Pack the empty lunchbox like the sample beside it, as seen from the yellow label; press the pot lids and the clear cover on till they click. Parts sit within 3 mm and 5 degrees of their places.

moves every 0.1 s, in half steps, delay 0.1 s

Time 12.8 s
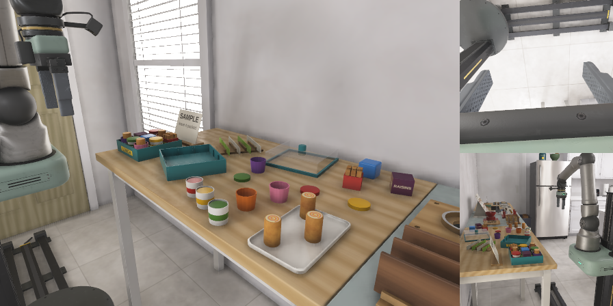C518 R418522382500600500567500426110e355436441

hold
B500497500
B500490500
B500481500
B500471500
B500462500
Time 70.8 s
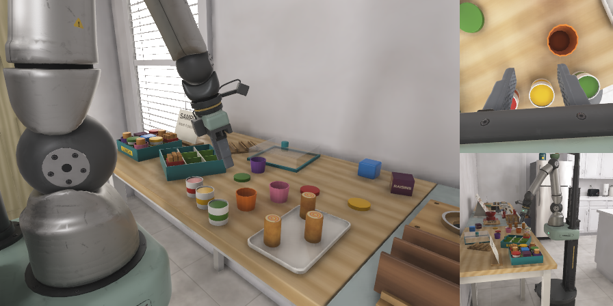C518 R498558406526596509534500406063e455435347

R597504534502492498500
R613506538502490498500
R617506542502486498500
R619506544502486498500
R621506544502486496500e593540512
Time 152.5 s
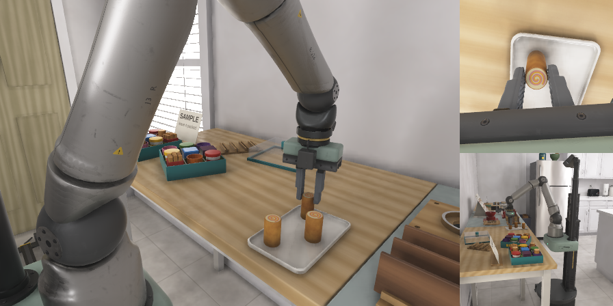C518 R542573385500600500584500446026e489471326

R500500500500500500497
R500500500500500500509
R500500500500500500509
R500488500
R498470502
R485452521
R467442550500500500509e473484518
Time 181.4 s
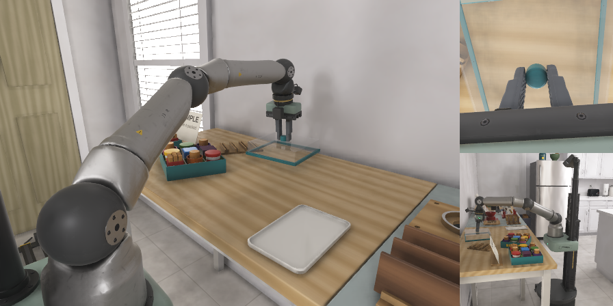C518 R546564485510599510576500435024e473513418

R400446477500520498500
R388458476500522498500
R386468476498524498500
R384474476498526498500
R384480474498526498500
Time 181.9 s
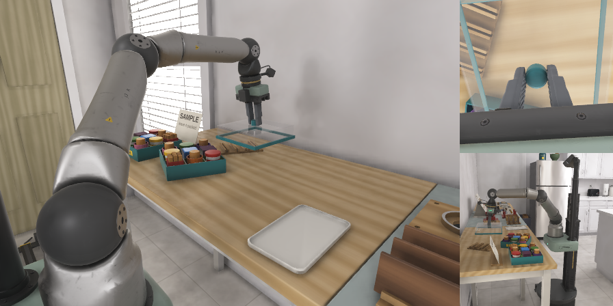C518 R518550479513599509562498421024e445496412

R384484474498524498500
R382488476498524498500
R382494476498522498500
R386500476500520500500
R402504479500516500500
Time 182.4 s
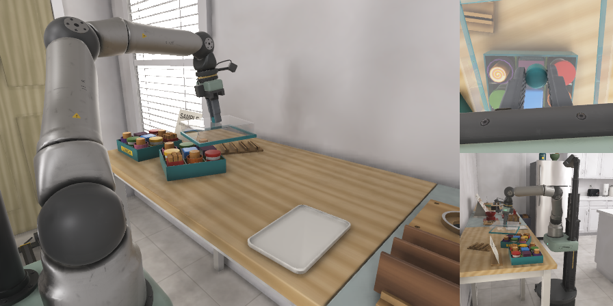C518 R485546472517599504542497409024e417490400

R421510483498512498500
R447516490498508498500
R470516494500504500500
R490510497e497496492
R498502500
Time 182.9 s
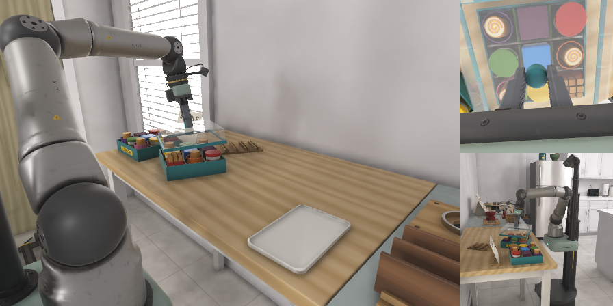C518 R466550467518598502532496405024e404491392

hold
hold
R500512500
R500526500500498502500
R500534500
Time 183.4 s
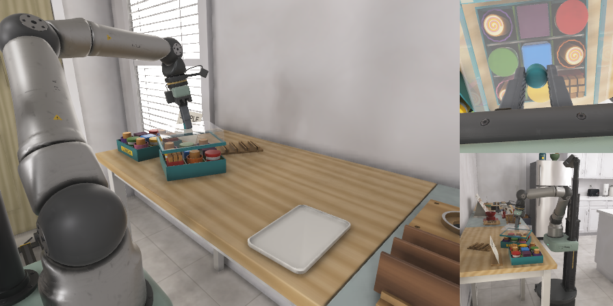C518 R466551467517598502532497405024e404490392

R502534500500498500500
R500526500
R500516500
R500510500
R502506500
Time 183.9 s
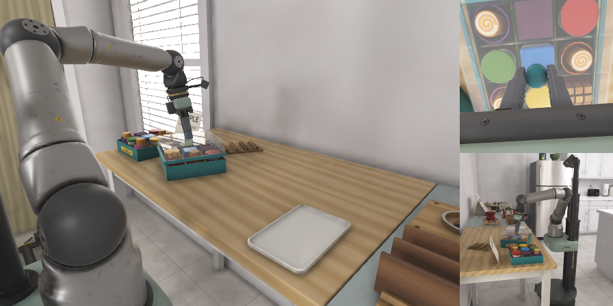C518 R466559467517599502533497406024e403492393

R506502498
R508500495
R506502498502500502500
R504504498502500504500
R504504500502500504500
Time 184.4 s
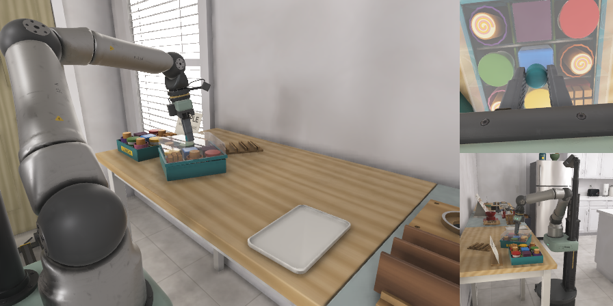C518 R467560467516599503533498406024e404492394

R502502500
R500502500500500500500
R498502502
R498502502500500500500
hold
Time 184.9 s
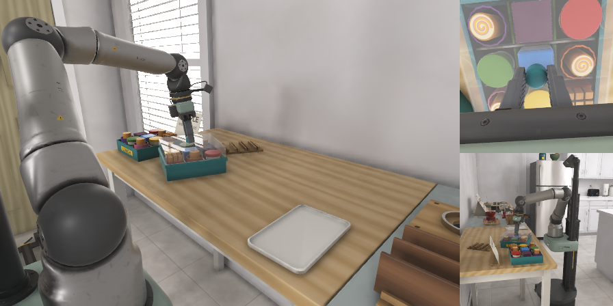C518 R467561467513599504533499406024e405491394

hold
R500506500
R500514500
R500520500
R500526500
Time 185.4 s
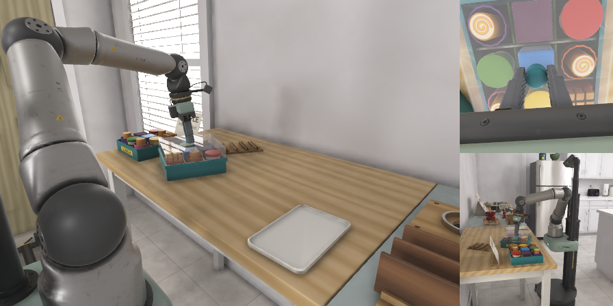C518 R467562467513599504533500406024e404492394

R498528500
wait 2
R500518502
R500512502
R500506502
R500500502
hold
R500500502500500500521
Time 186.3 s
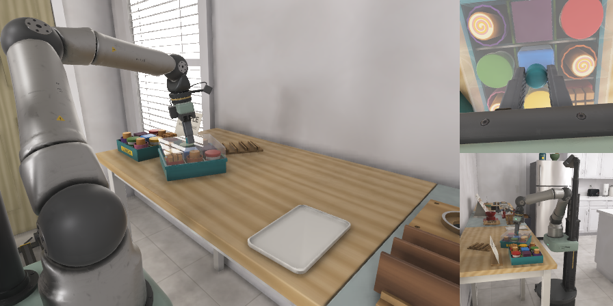C518 R467562467513599504533500406024e404492394

hold
hold
hold
R500498500
R500482500
R500462500
